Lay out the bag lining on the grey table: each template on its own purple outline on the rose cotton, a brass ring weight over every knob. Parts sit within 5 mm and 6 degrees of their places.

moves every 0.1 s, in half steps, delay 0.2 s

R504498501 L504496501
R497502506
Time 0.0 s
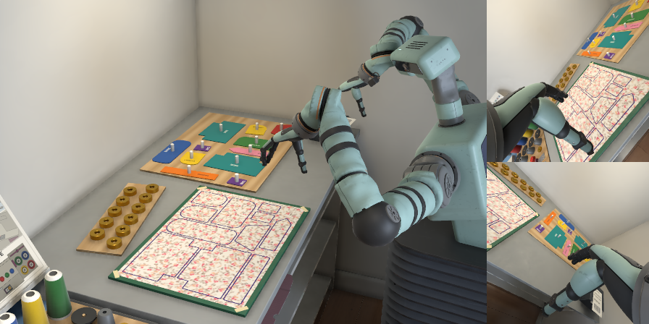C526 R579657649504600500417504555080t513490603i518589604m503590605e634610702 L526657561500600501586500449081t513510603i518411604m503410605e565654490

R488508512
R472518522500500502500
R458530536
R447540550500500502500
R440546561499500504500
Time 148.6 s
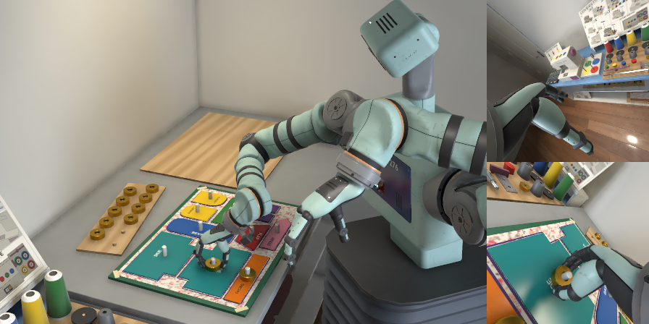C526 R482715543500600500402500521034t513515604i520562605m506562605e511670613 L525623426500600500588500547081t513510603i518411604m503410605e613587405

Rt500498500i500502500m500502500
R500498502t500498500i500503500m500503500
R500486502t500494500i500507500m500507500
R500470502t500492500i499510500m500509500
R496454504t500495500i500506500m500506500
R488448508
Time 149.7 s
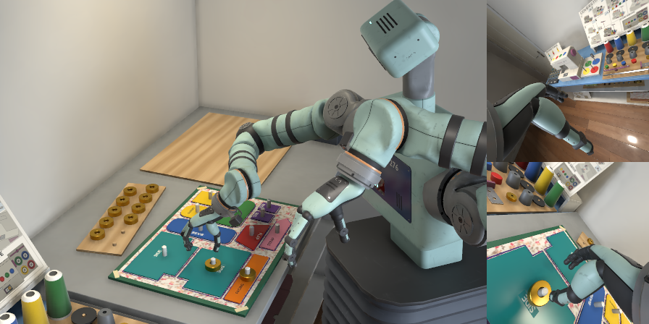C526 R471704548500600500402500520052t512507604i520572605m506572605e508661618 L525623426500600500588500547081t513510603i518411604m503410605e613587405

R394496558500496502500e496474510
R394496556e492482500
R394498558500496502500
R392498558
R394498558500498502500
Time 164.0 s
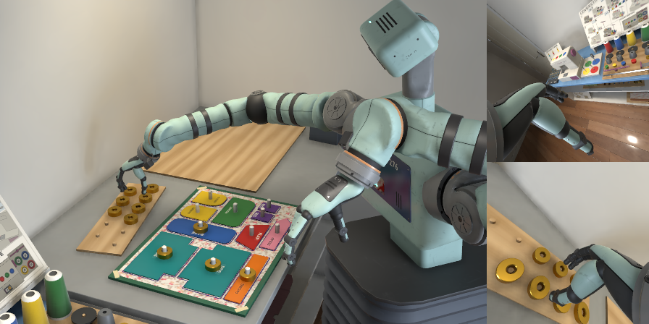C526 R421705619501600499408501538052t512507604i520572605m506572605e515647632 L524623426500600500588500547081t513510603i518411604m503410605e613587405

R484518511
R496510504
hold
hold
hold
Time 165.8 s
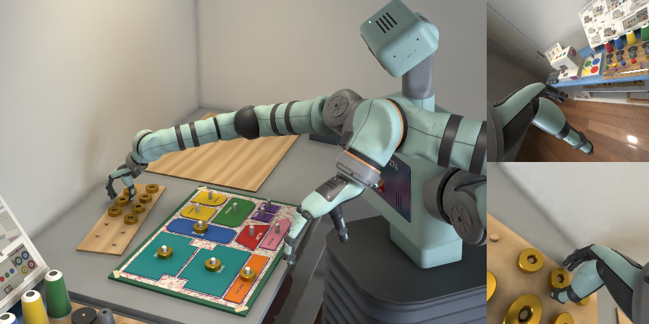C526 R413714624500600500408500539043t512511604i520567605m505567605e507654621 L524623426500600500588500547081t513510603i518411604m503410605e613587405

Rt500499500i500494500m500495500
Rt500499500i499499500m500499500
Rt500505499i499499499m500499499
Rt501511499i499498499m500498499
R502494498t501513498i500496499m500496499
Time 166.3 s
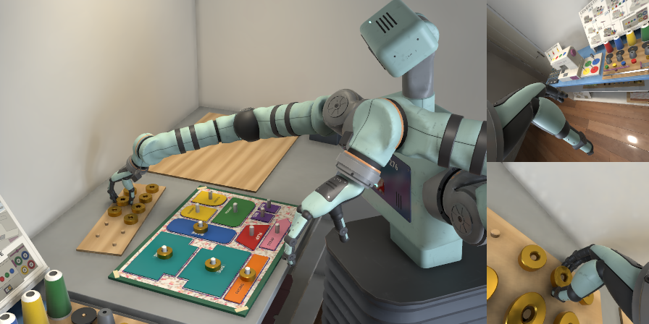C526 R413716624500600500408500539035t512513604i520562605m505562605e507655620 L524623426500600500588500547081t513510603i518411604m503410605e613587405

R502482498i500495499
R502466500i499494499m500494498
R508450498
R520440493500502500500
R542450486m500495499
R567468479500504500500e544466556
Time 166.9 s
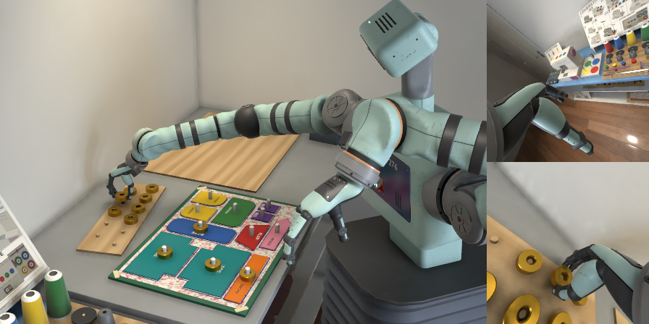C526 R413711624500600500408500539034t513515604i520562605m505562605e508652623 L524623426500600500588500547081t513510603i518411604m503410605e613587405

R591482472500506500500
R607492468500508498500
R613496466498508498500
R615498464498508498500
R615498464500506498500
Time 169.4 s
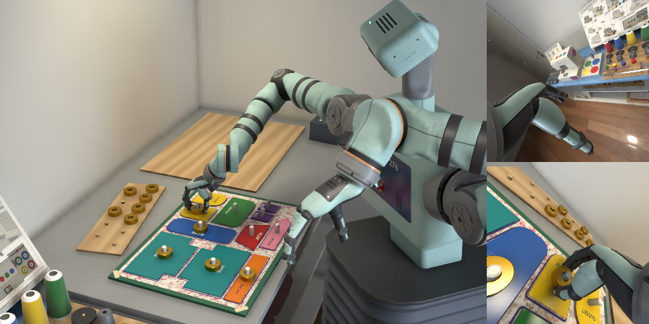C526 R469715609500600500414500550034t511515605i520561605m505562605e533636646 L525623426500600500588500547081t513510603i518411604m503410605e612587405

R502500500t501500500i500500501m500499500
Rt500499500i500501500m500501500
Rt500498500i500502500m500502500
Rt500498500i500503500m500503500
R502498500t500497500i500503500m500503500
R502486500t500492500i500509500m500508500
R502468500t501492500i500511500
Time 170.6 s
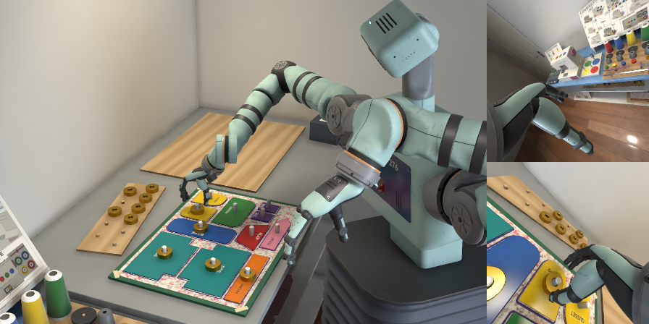C526 R467707610500600500414500550053t512506605i520573606m505572605e534629646 L524623426500600500588500547081t513510603i518411604m503410605e612587405

R404494560
R398496564500498502500
R398498566
R398500564502498502500
R402502562502498502500
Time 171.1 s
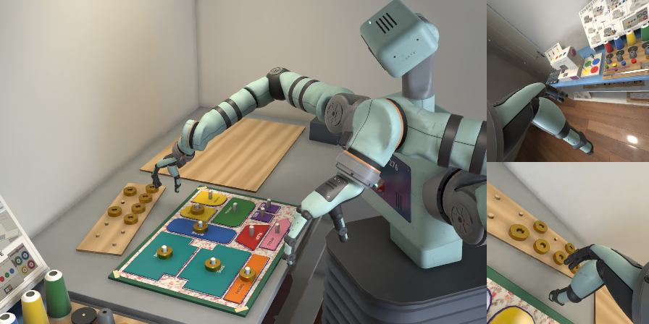C526 R444704623500600500413500549052t513507605i520572606m505572605e528635644 L524623426500600500588500547081t513510603i518411604m503410605e612587405

R416512553
R434522543502498502500
R459522526
R482518511
R496510504
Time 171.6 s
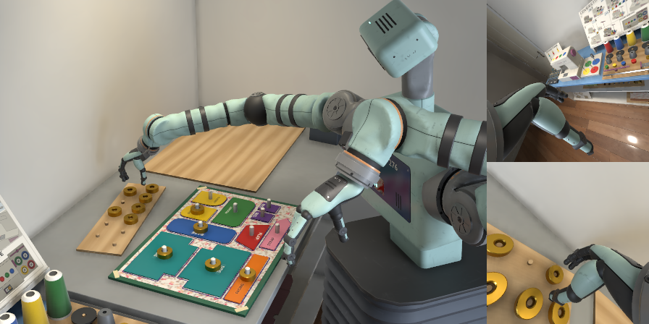C526 R419707637501600499412501548052t513507605i520572606m505572605e513649629 L524623426500600500588500547081t513510603i518411604m503410605e613587405

R500500500
hold
hold
R504510498t500502500i500498500m500497500
R504522498t500504500i500496500m500495500
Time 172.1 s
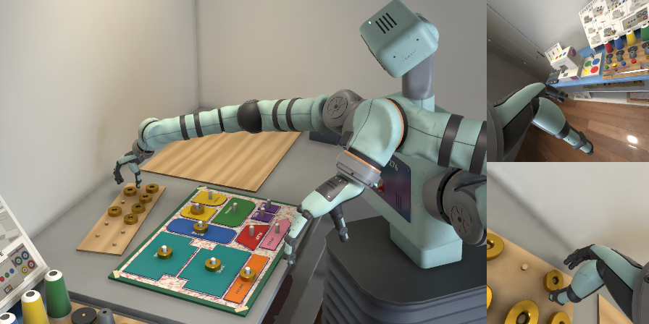C526 R416710639500600500412500548052t513507605i520572606m505572605e510651625 L525623426500600500588500547081t513510603i518411604m503410605e613587405

R504526500t500504500i500496500m500495500
R502522500t500504500i500496500m500495500
R502510498t500504500i500495500m500495500
Rt500504500i500495500m500495500
Rt500504500i500495500m500495500
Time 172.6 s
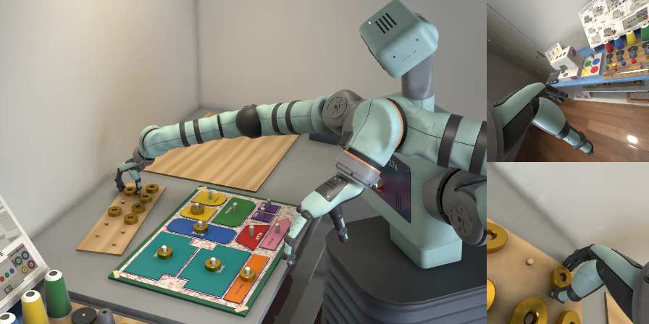C526 R416716639500600500412500548042t513511605i520567606m505566605e509654623 L524623426500600500588500547081t513510603i518411604m503410605e613587405

R504496500t500504500i500494500m500495500
Rt500499500i500494500m500501500
Rt500503499i500498499m500499499
R502494500t500509499i499498499m500497499
R502482500t501512498i499497499m500495499
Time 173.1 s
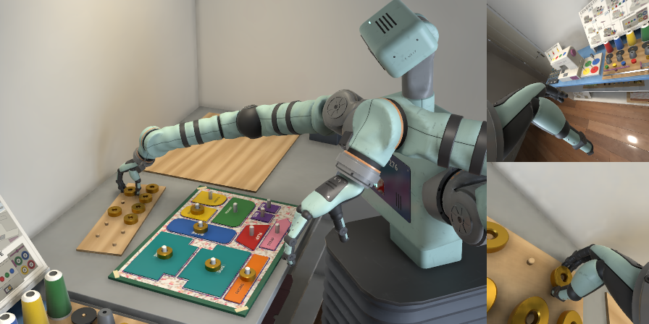C526 R416716639500600500412500548036t513512605i520561606m505562605e509654623 L524623426500600500588500547081t513510603i518411604m503410605e613587405

R504466498t501509499i499497499m500497499
R510450498500502500500i500495499m500496499
R520440495500504498500t500509499m500495499e517464529
R546450490500510500500t500510499
R573468485500516500500t500511498i499494499m500494498
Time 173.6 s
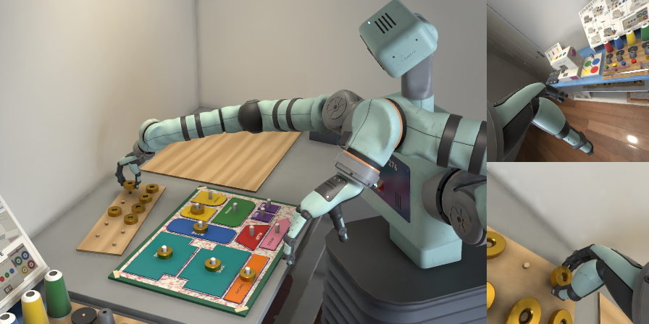C526 R418707638500600500413500549034t513515605i520562605m505561605e512649628 L524623426500600500588500547081t513510603i518411604m503410605e613587405

R601484480498522500500
R617492475498526498500
R625496473500528498500
R627496471500528498500
R625496471498528498500
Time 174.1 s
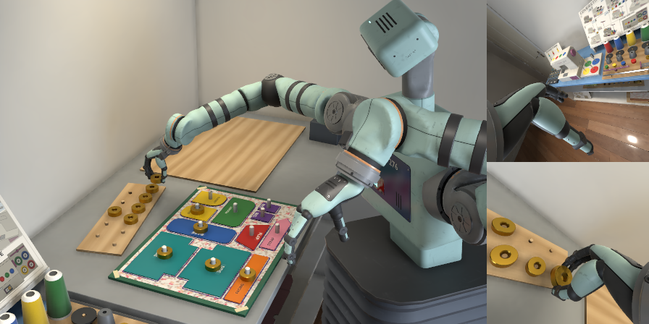C526 R441703634499600500423499564034t513515604i520561605m505561605e526638642 L525623426500600500588500547081t513510603i518411604m503410605e613587405

R621498473498528498500
R605502478500524498500
R585506483500520498500
R554508490498512498500
R528508495498506498500
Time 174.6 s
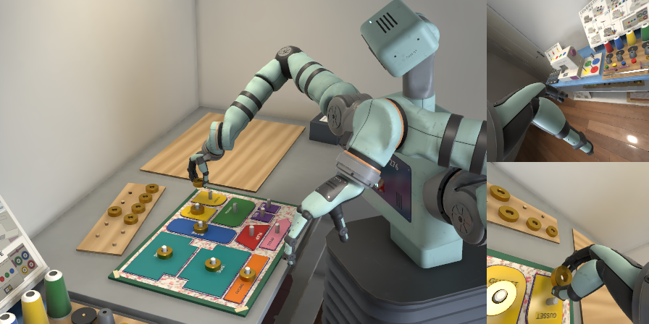C526 R472704629499600500440499580034t513514604i520561605m505561605e536619646 L525623426500600500588500547081t513510603i518411604m503410605e612587405

hold
hold
R502496500
hold
R504498500
R504504498
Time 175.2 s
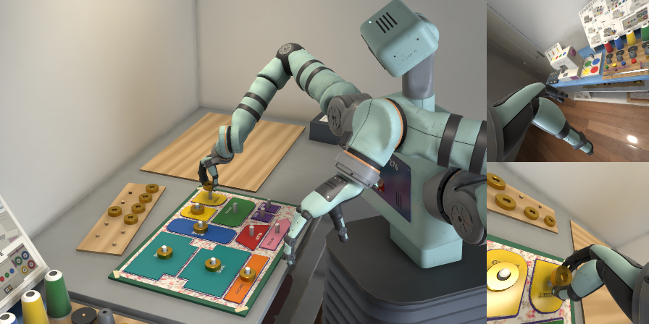C526 R477706628500600500444500583034t513514604i520561605m505561605e537617646 L524623426500600500588500547081t513510603i518411604m503410605e612587405

R504510498
R504520500502500500500
R502528500
R502528500
R502524500
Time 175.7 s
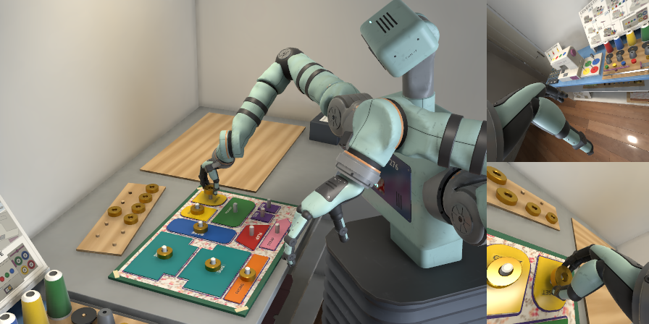C526 R478710628500600500444500583034t513514604i520561605m505561605e537620647 L524623426500600500588500547081t513510603i518411604m503410605e612587405

R502514500
hold
hold
hold
R502498500t501509499i499496499m500496499
R502500500498500500500t500503500i500499500m500499500
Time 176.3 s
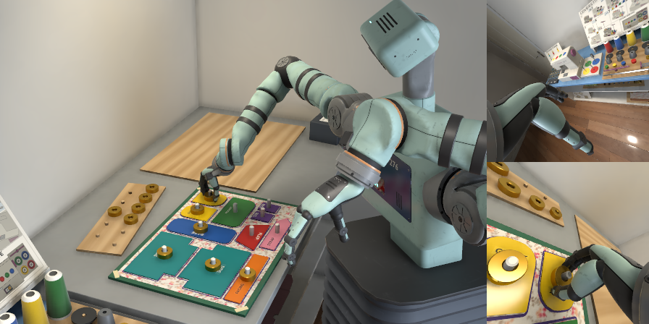C526 R478715628500600500444500583034t513514604i520561605m505561605e536627648 L524623426500600500588500547081t513510603i518411604m503410605e612587405

Rt500499500i500501500m500501500
Rt500499500i500501500m500501500
Rt500498500i500502500m500502500
R502498500t500498500i500503500m500503500
R502484500t500494500i500508500m500507500
R502468498t500492500i500511500m500509500
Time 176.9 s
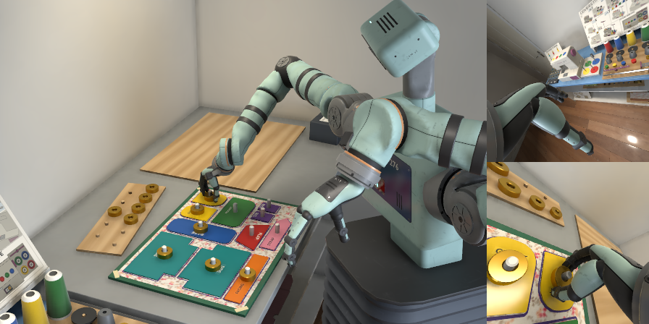C526 R478715628500600500444500583038t513512605i520563605m505563605e536627648 L525623426500600500588500547081t513510603i518411604m503410605e612587405

R496454496500498500500t500496500i500507500m500506500
R486448491500492500500i500502500
R463458479500478500500
R437474468500464500500
R412486457500450500500
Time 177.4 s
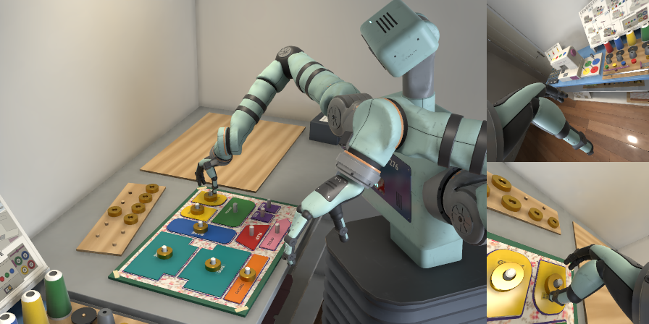C526 R475706626500600500440500580052t513506605i520572605m506571605e537619647 L525623426500600500588500547081t513510603i518411604m503410605e612587405

R396494450500440502500e468564491 Le498500500
R390498446498438502500
R388498444500436502500
R388498444500436502500
R392500446500438502500
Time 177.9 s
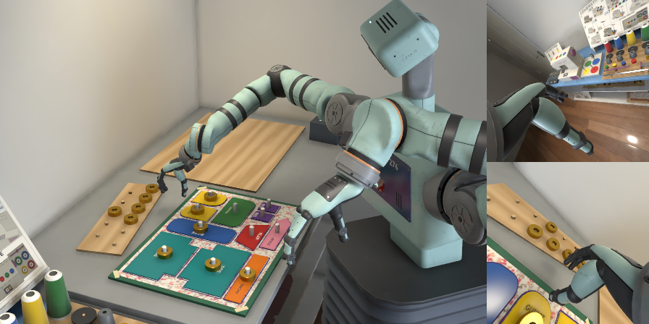C526 R449704613501600500409501541052t513507605i520572605m505571605e530632645 L524623426500600500588500547081t513510603i518411604m503410605e612587405

R408512454500446504500
R426522463498458504500
R455522476498472502500
R479518487500486502500
hold
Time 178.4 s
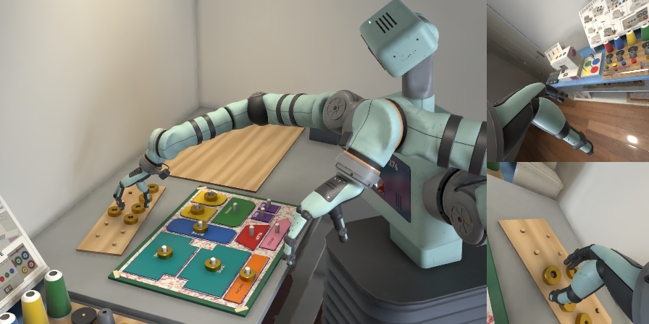C526 R424707600501600499400501493052t513507605i520572605m505571605e515648632 L524623426500600500588500547081t513510603i518411604m503410605e612587405

R502500500
R502498500
hold
R502500500t500503500i500497500m500497500
R502512500t500505500i500495500m500495500
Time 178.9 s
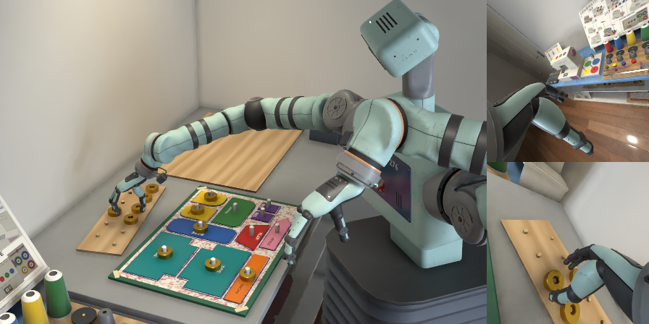C526 R423710599500600500401500489052t513507605i520572605m505571605e513651629 L525623426500600500588500547081t513510603i518411604m503410605e613587405

R502522500500500502500t500505500i500495500
R502526500t500505500i500495500m500495500
R502522500t500504500i500495500m500495500
R502512500t500504500i500495500m500495500
Rt500504500i500495500m500495500
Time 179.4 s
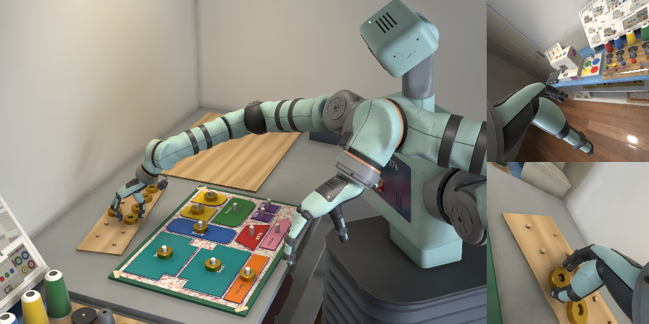C526 R423715599500600500401500489040t513512605i520565605m505565605e513653628 L524623426500600500588500547081t513510603i518411604m503410605e612587405

R502498500t500499500i500495500m500495500
Rt500502500i500499500m500499500
Rt500507499i499499499m500499499
Rt501512498i499498499m500498499
R502496500t501513498i499496499m500496499
R502482500i500494499m500494498
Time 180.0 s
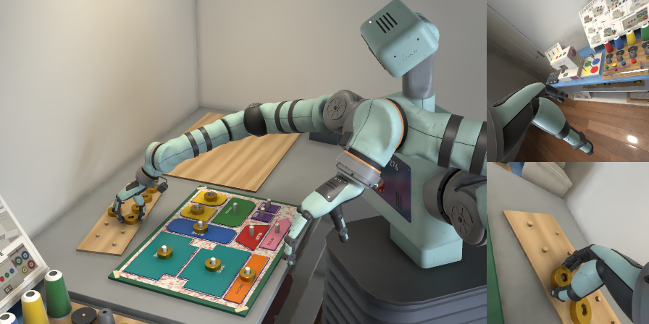C526 R423716599500600500401500489035t513513605i520561605m505562605e513654627 L525623426500600500588500547081t513510603i518411604m503410605e612587405

R502466500500498500500
R508450498500496500500
R520442495500492500500
R544452488500480500500
R569468481500464500500
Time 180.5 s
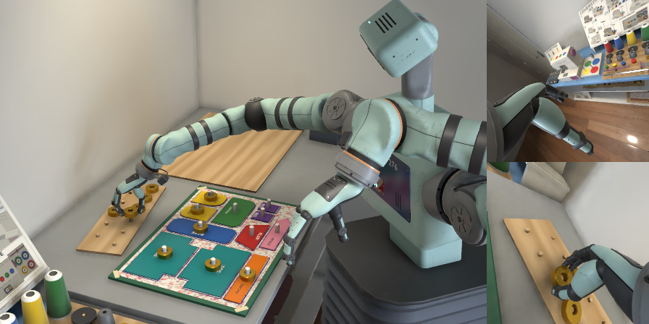C526 R424709599500600500401500487034t513515604i520561605m506561605e514651629 L524623426500600500588500547081t513510603i518411604m503410605e612587405

R593482474500452500500
R611492470500444498500
R619496465500440498500
R621498465498438498500
R619498465498438498500
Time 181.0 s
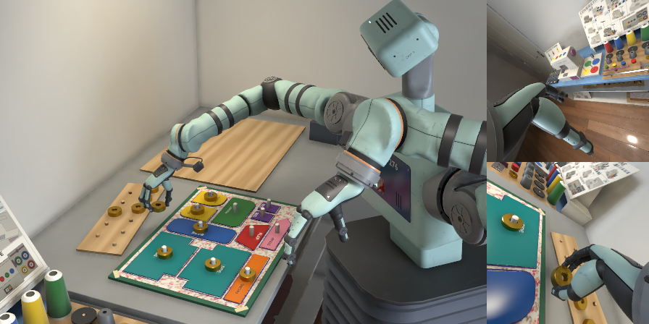C526 R446704593499600501414500449034t513515604i521561605m506561605e525640641 L524623426500600500588500547081t513510603i518411604m503410605e612587405

R619496465500438498500
R619496467500438498500
R619498467498438498500
R619498465498440498500
R617498467498442498500e512462498
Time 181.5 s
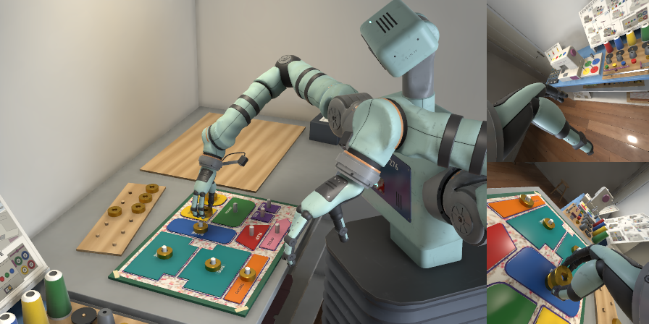C526 R479704585499600501455500411034t513515604i521561605m506561605e536626647 L524623426500600500588500547081t513510603i518411604m503410605e612587405

R601502472500448498500e504474498
R579506477500458498500
R551506486498474498500
R528508495498486498500
R510504498500494500500
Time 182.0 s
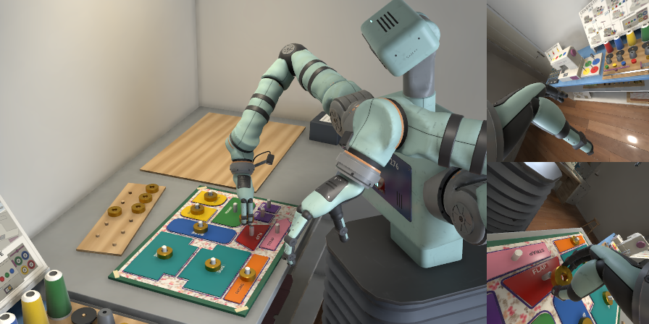C526 R505705579500600500500500400034t513515604i521561605m506561605e539618647 L525623426500600500588500547081t513510603i518411604m503410605e612587405

hold
R502496500
hold
hold
R502504500
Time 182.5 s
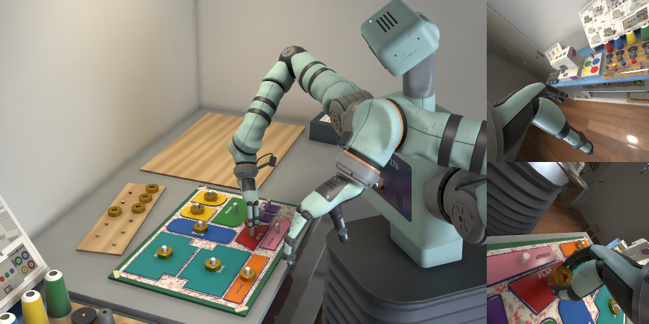C526 R507706578500600500504500400034t513515604i521561605m506561605e539619648 L524623426500600500588500547081t513510603i518411604m503410605e612587405

R502512500
R502520500
R504526500
R504528500
R502526500
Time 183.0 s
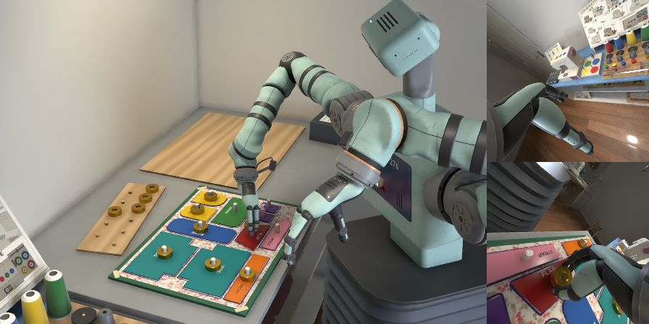C526 R507710578500600500503500400034t513515604i521561605m506561605e539624649 L524623426500600500588500547081t513510603i518411604m503410605e612587405

R502514500
hold
hold
R502498500t500506500i499497500m500497500
R502500500t501500500i500499500m500499500
Rt500499500i500501500m500501500
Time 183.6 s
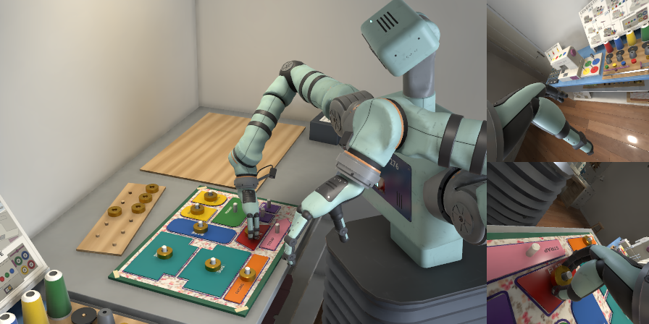C526 R507715578500600500504500400035t513514605i520561605m506562605e540630649 L525623426500600500588500547081t513510603i518411604m503410605e612587405

Rt500499500i500502500m500502500
Rt500498500i500503500m500503500
R500498502t500497500i500504500m500503500
R500486500t500492500i500510500m500509500
R500468500t500492500i500510500m500509500
R496454504500504500500t500496500i500506500m500505500
R488450510500508500500t499500500i500501500
R467460525500518500500t500501500
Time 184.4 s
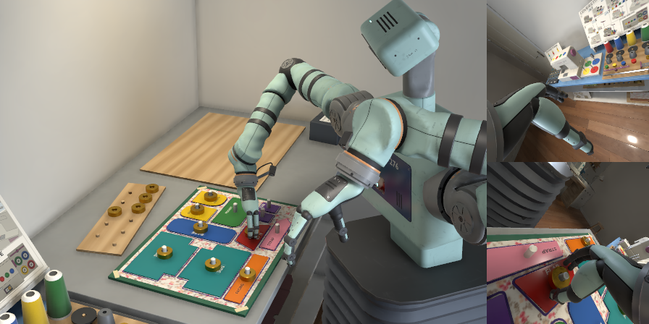C526 R507712578500600500504500400051t513507605i520571605m506570605e540627649 L524623426500600500588500547081t513510603i518411604m503410605e612587405

R442474542500530500500t500501500
R416486559500542500500
R403494570500550500500
R397498574500554500500
R397498576500554502500
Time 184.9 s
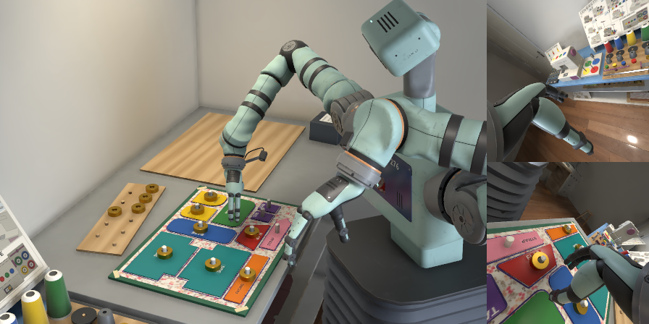C526 R493704587500600500481500402052t513507605i520572605m506572605e539615647 L525623426500600500588500547081t513510603i518411604m503410605e612587405

R397496574500554502500
R395496574502554502500
R395498574502554502500
R397498574502554502500
R397500572502554502500
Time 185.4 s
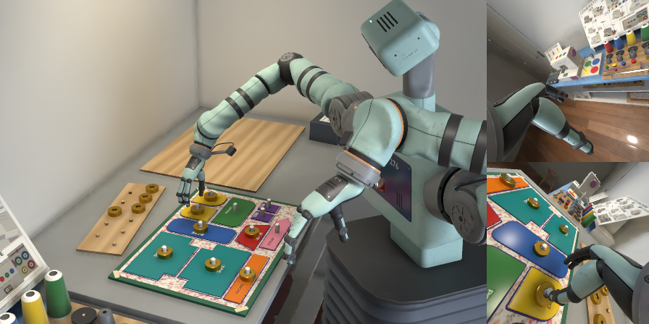C526 R464704606501600499436500423052t513507605i520572605m506572605e537626648 L525623426500600500588500547081t513510603i518411604m503410605e612587405

R399504570502554502500
R412512559502546502500
R432520547502536502500
R457522530504524502500
R480518513504512502500
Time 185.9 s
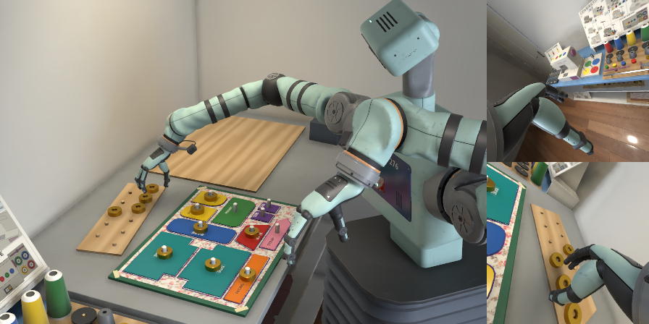C526 R436705624501600498408500462052t513507605i520572605m506572605e526639642 L524623426500600500588500547081t513510603i518411604m503410605e612587405

R494510502
R500502500502502500500
hold
R502496498
hold
